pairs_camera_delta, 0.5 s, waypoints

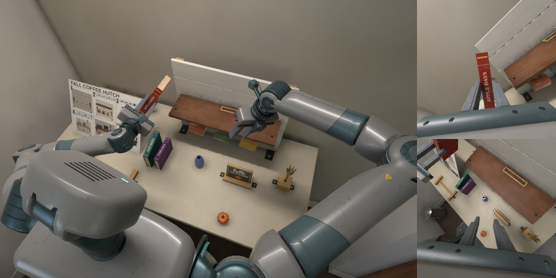R 108 -15 960, -30 39 87, 93 -8 35, 40. L -241 -158 1119, 23 -63 74, 78 58 25, 30. Base. Camera 1200, -2 -56 -83

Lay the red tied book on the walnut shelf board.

R: position x=+0 y=+0 z=+0 rotation rx=+0.0 ry=-0.1 rz=+0.3 | L: position x=+82 y=+57 z=-2 rotation rx=+20.4 ry=-21.2 rz=+24.8 grip=-30 | base forward=+0 left=+0 turn_left=+0.0
